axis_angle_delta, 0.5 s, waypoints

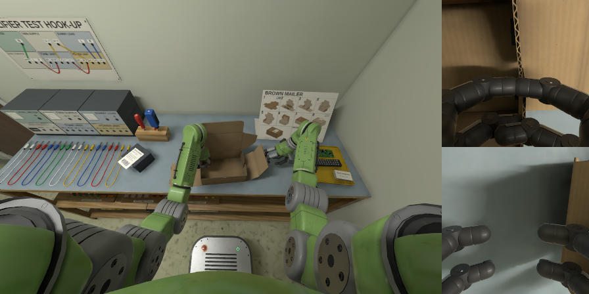R 525 -261 68, -5 41 -91, -11 90 41, 38, tips 18 -28 131, 18 27 131, -18 27 131, -18 -27 131. L 499 110 65, 1 0 -100, -4 100 0, 0, tips 19 4 130, 18 -5 131, -18 0 129, -18 -9 115. Base. Camera 105 -1 778, 58 1 -81, 2 -100 0

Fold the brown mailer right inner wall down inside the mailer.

right position: -0.9 8.3 1.3; rotation: -0.99 -0.09 0.05 2.5; gripper: 2.8; thumb: 0.0 0.5 -0.1; index: 0.0 -0.6 0.0; middle: 0.0 -0.6 0.0; ring: 0.0 0.6 0.0
left position: -0.2 0.2 -0.9; rotation: 0.27 0.87 -0.42 0.2; thumb: -0.1 -2.0 -1.6; index: 0.0 3.0 -2.6; middle: 0.0 2.1 -2.1; ring: 0.0 -0.4 0.4
base: 0.0 0.0 0.0
